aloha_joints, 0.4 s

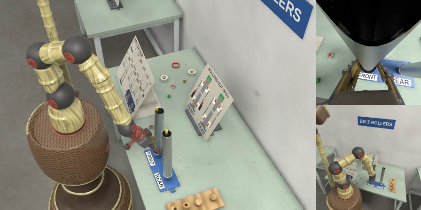R joints 16 -11 65 106 90 24 -140, 467 -8 92, 40 31 -86, 62 -78 0, 54. Torso joints 164. Base. Camera 691 -1049 1539, -13 67 -73, 99 16 -3
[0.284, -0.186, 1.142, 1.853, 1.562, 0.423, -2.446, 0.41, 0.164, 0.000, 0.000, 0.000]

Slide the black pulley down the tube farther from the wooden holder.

[0.272, -0.162, 1.195, 1.807, 1.624, 0.404, -2.507, 0.31, 0.164, 0.000, 0.000, 0.000]
